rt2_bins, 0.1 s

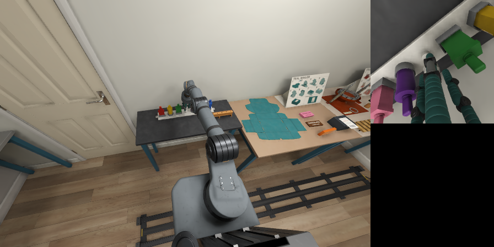R 821 19 78, 29 4 -96, -14 99 -1, 42. Base. Head -9 52. Camera 14 157 882, 61 -10 -79, -16 -99 0

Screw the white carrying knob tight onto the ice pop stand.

0 128 129 129 117 126 165 159 128 128 128 128 128
